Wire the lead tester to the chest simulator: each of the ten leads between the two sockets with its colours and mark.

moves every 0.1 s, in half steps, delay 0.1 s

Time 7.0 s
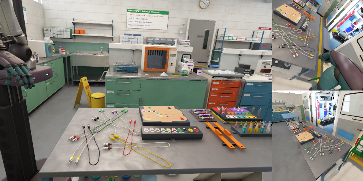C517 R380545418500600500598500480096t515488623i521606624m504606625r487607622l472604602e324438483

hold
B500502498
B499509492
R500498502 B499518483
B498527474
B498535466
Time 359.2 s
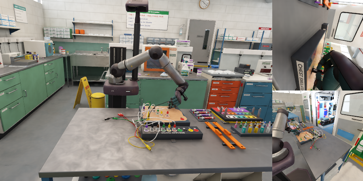C517 R564608526418554479524498403000t514536605i518556609m506545562r490543556l478541550e536516552

R498492500t504506497i502491494
Rt503506498i499492495
Rt502505498i495493495
Rt502504498i499495497
Rt501502499i500497498m500499502r500500501l501499501
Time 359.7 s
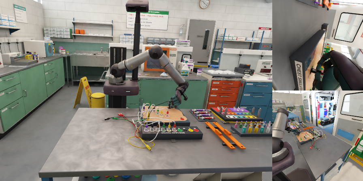C517 R564607525418553479525499403001t516535606i518556609m506545562r490543556l478542550e536515551

Rm500499503r500499503l501498503
R498498502i500498499r500499502l500499501
R500496502t500501500i500499500m500501499r500500499l500501500
R504490502t500499500i500501500m500500498l500501499
R514472506t500497500i500503500m500500498l500501499
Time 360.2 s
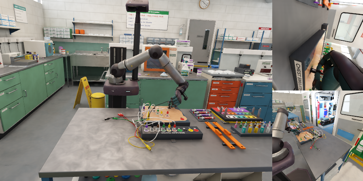C517 R565607525418553479524500403001t517534607i518556609m506545563r490543556l478542552e536515551

R524452508500496500500t500495500i500505500m500500499
R516434508504482498500t500492500i499509499m500499505r500498503l501498502
R496428504508466494500t500496500m500498507r500498506l500499503
R472438498510452492500m500499509r500498506l501498506
R456458495512446494500m500500506r500500503
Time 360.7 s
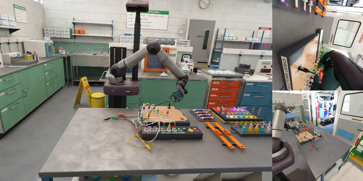C517 R567595526423556470537502407012t517527606i518565608m506543568r490541560l478541554e531508553

R448474493514440494500m500501504r500500502l500500503
R444484493514438496500r500500502l500500502
R442488493516434496500m500500502r500499503
R440492493518430498500m500500501r500500502
R440492491518430500500r500500502l500500501
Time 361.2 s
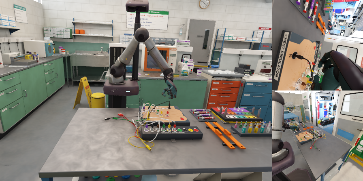C517 R557590522446563444576509436012t517528606i517566608m506543574r490540564l478540558e509488553

R442494493518432502500
R448496493518434504500
R452498493518438504500l501499501
R454498493516442506500
R456498493516448506500
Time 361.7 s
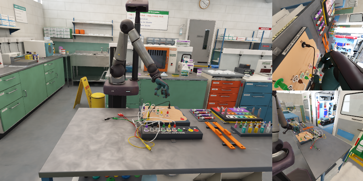C517 R546590519480571433598517488012t517528606i517566608m506543574r490540566l479539560e479473562

R462498494512454506500
R468498494512460506500
R472500496510466506500
R474498496508472506500
R476500496506474506500
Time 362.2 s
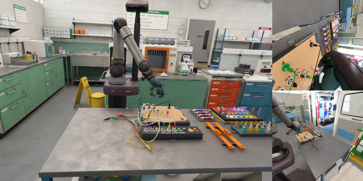C517 R540589517495576435596521518012t517528606i517566608m506543574r490540566l479539560e470471567

R476500496506472506500
R474498492508468506500
R470496490508464508500
R460496487510456510500
R450496485510444514500e395540433
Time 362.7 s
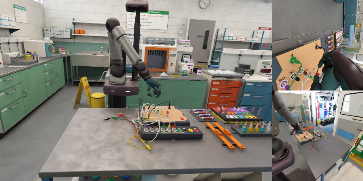C517 R535590516506579440587525542012t517528606i517566608m506543574r490540566l479539560e458473559

R440496481512436518500e397548433
R434496479512432522500e415548439
R428498477514432524500e439544443
R424500475514430528500e461540444
R418502473516430532500e481536446
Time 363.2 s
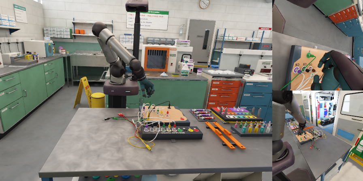C517 R522589511521586454551530580012t517528606i517566608m506543574r490540566l479539560e438482546

R414502471516432536500e491538444
R404504467518436540500e499538440
R394508465519440544500
R382514461521444550500
R373520460523450556500
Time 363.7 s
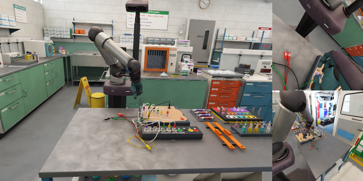C517 R501591504513596475496525597012t517528606i517566608m506543574r490540566l479539560e435491534

R369532458521460558500
R371544460519468554500
R390556465513474544500
R412564473508480534500
R440562485504488522500
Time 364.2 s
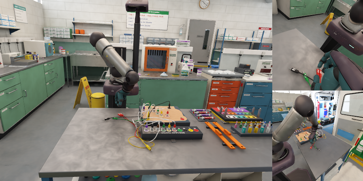C517 R473600494481597488463504593012t517528606i517566608m506543574r490540566l479539560e440498522

R464556492502494512500
R484538498500498506500
hold
hold
hold
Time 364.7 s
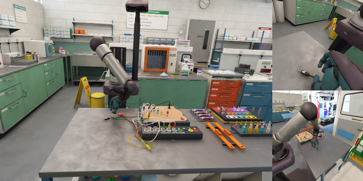C517 R467609492473596489459499591012t517528606i517566608m506543574r490540566l479539560e441505516

R486516498498502506500
R474536494496504512500
R468554492496506520500
R472558494494508524500e519550458
R480554496496506522500
R488542498496504514500
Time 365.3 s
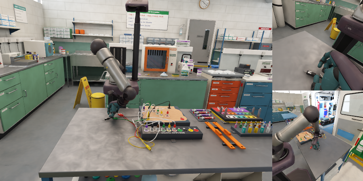C517 R462617491463592487462498593012t517528606i517566608m506543574r490540566l479539560e444510511

R494526500
R496510502
hold
R498506502500500502500t501501501r499500502
Rr499500503
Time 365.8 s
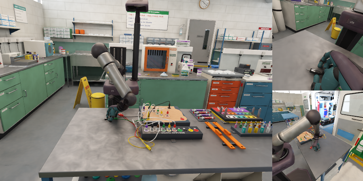C517 R460622490457590487464497593012t517528606i517566608m506543574r491540564l479539560e445515508

hold
hold
Rr500500504l500501500
Rt499500500
Rt499504500i500495500r500500503
R498506498r500500502
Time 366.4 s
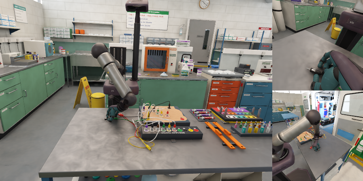C517 R460622490457589487464497593011t518529607i517566608m506543574r490540564l479540560e446515507

R498506494t500504500i501495500l500499500
Ri501495500
Rt500502500i501495500
Rt500502500i501495500r500500502
Rt500499499i500498499
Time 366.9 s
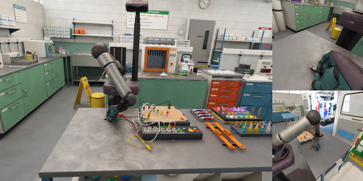C517 R460622490457589487464497593002t518533607i519558608m506543574r490540564l478539560e446515507

Rt500504498i500494497m500500498r500501500l500501499
Rt500508496i501491495m500500497r500501498l501500497
Rt501510496i502491495m500500497r500500497l501501497
Ri502491495m500500497r500500497
Rm500500497r500500497l501501498
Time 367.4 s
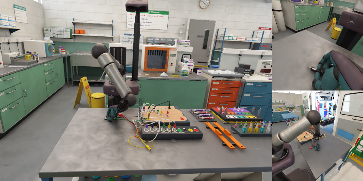C517 R460622489457589487464497593000t518535605i519556608m506543571r490541561l479540556e446515507

Rm500500497l500500498
Rm500500497r500501497l500500498
R498502502
Rt500508497m500500497l500501498
Rm500500497r499501498l500501498
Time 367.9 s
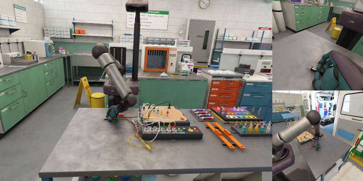C517 R460622489456589487464497593000t518535605i519556608m506543567r490542558l479540554e446515507

hold
hold
Ri501490495m500501499l500501499
hold
R492496512500508498500
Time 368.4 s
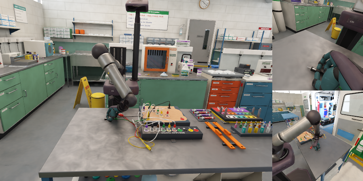C517 R460622489456589487464497593000t518535605i519556608m506544564r490543556l478541552e446515507

R484486524500520498500
R478482536500534500500i502491495m500501499r500501500l500500499
R479484542500544500500t501505498i501494497
R479492542502548500500t501503499i501496498
R481496542502548500500l501500500
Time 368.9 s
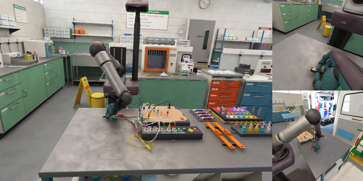C517 R457620496455589496485497599001t517535606i519556608m506545563r490543556l478542551e442513510

R481500542500548500500m500500501
R483504544500548498500
R485510542500542498500
R488516538500532498500
R492514528500520500500
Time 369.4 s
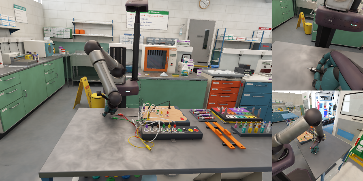C517 R453621505457589512520496598001t517534606i519556608m506545563r490543556l478542551e434512514

hold
hold
R498502502r500499500
Rt501504498i501495497
Rt501506498i501494497
Rt501507497i501493496
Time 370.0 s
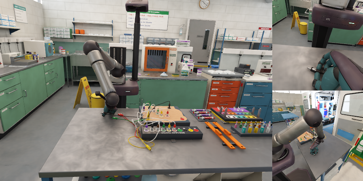C517 R452622508457589515527496596001t518534606i519556608m506545563r490543556l478542551e431512515

R504502510500508500500t501508497i501492496m500500499r500501500
R510502520500520500500t501509496i502491495e484508504
R516502528500532500500
R518502528500538498500
R516500528500538498500
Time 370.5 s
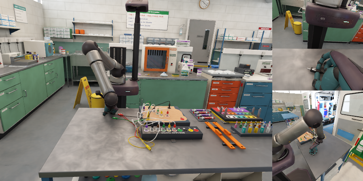C517 R454622511459589521539497592001t518535605i521556608m506545563r490543556l478542551e429512516

R514500526500532498500
R510500522502520500500
R506502512502510500500t501508497i499492495
hold
hold
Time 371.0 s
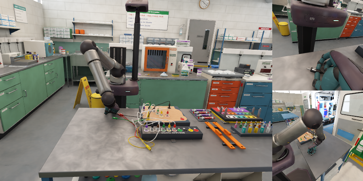C517 R457622515464589528555496584001t517535606i519556608m506545563r490543556l478542551e426511518

Rt501509496i502491495
Rt501508496i502492495
Rt501504498i501496498
Rt500499500i499500500
Rt500497501i499502500
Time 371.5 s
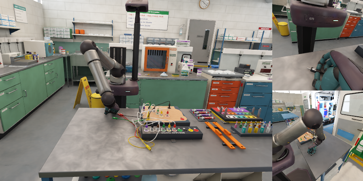C517 R457622515464589528555496583001t518535605i519556608m506545562r490543556l478542551e426512518

Rt500495502i499504500
Rt500491500i499510499m500499504r500499502l500499501
Rt499491501i499510499m500499506r500498506l501498505
Rt499491501i500506499r500499504l500499504
Rt499494502i500501500m500500506r500498506l500499503
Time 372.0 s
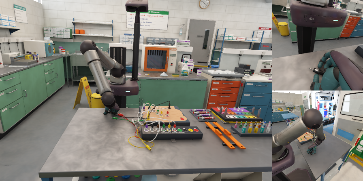C517 R458622516464589528555496583013t518527605i517567607m506544567r490542560l478540554e426512518

Rt498495501m500500505r500499504l500500502
Rt498497501i500499500m500499505r500498503
Ri500499500r500500502
Rt498499501r500500502l500500502
Rm500500501
hold
Rt498500501l501500501
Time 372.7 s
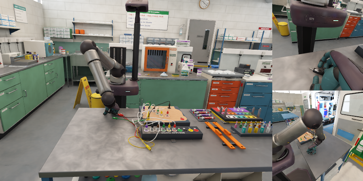C517 R457622516464589528555496583015t518524605i518566607m506543574r490540566l478540558e426511518

Rm500501501
hold
R498500502t498500502m499501502l500499501
R500482500500498500500
R504458496500494500500
R524436476502484504500t500502500m500499500
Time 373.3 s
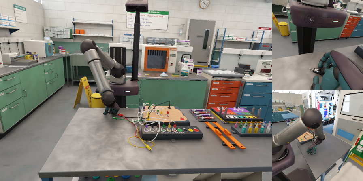C517 R457620515464589528555496584015t516525607i518566607m506544575r490540566l479539559e426511519

R547426451502472506500t501503499
R571442425504460508500m501500499
R585464413504454510500
R585490415504458510500
R575506425502466508500
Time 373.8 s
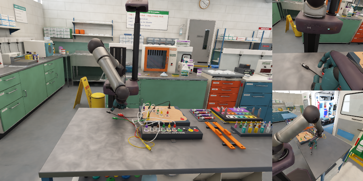C517 R471608501453586519532496595012t517528607i518566607m507544574r490540566l478539560e439509514

R549524449502480504500
R526536472500490502500
R508530490
R500516500
R498504502
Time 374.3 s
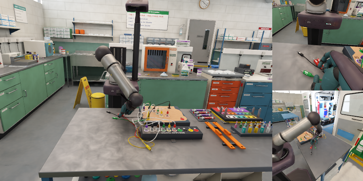C517 R480613492449585514520496598012t517528607i518566607m507544574r490540566l478539560e452519504

hold
hold
R482508504500504500500
R468518508500508500500
R460532509500514500500
R464538508498516500500
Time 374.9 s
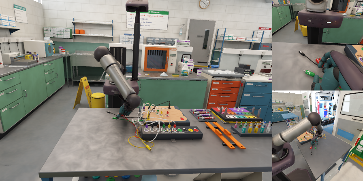C517 R476616493449585516523496597012t517528607i518566607m507544574r490540566l478539560e450519504

R474538506498514500500
R486530506
R494520504500504498500
hold
hold
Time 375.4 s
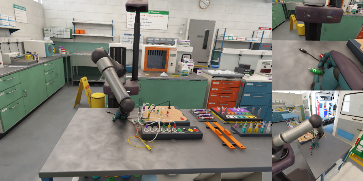C517 R473622494451585519531496595011t518528606i518566607m507544574r490540566l478539560e446522503

Rt500500501
hold
hold
Rt499499502
Rt499504501i500495500
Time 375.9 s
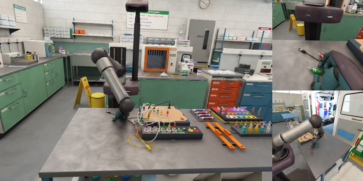C517 R473622494451585519531496595011t518529605i518566607m507544574r490540566l478539560e446522503

hold
hold
Ri501495500
Rt499502500i501495500
Rt499502501i501495500
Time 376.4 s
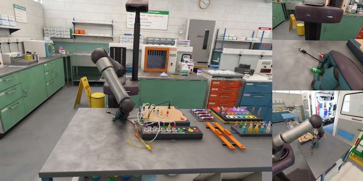C517 R472622494451585519531496595004t519533606i518559608m507544574r490540566l478539560e446522503

Rt499503501i500495500
Rt499500500i500498499
Rt499504498i501495497m500500498r500500498l501501498
Rt500509496i502491495m500500497r500500497
Rm500500497l501500497
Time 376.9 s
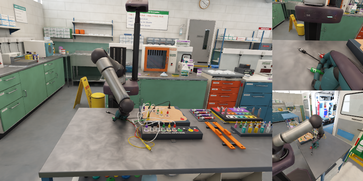C517 R472622494451585519531496595001t519534605i519556607m507544573r490540565l479539558e446522503

Rm500500497r500500497l500500497
Rt500509496i501491495m500500497r500500497
Rm500500497r500500497l500500498
Rm500500497r500500497l501501498
hold
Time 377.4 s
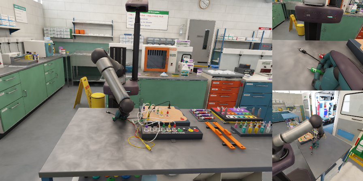C517 R472622494451585519531496595000t519535605i519556607m507544568r490540560l479540554e446523503

Rm500500497r500501497l500501498
hold
Rm500500497r500501498l500501498
hold
Rm500501498r499501499l500501499
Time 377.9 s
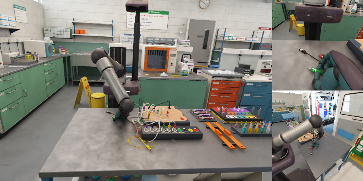C517 R472622494451585519531496595000t519535605i519556607m507544564r490541557l479541552e446523503

hold
hold
Rr500501499
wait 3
R498496502
R498486502t500513494i502487493
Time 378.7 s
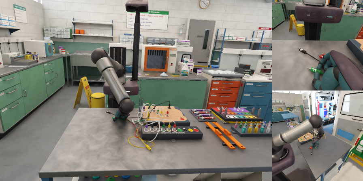C517 R472622494451585519531496595001t519535605i519556607m507545563r490542556l478542551e446522503

R502464500t501515492i503486491
R510442496500504500500t500511495i502489494r500501499
R530422486500520502500t501507497i500493496m500500499
R552412471500538502500
R574420461500556502500
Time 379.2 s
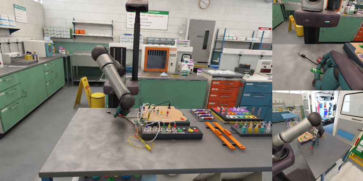C517 R474613493452585521534496594000t518535606i519555608m507545563r490543556l478542551e446518506

R585434455502566502500t501509496i502492495e508508494
R585452453502572502500t501510495i502490494
R581466455502574502500t501512494i502489493
R575476459502574502500t502513493i501487492
R572482461502574502500t502515492i501486491
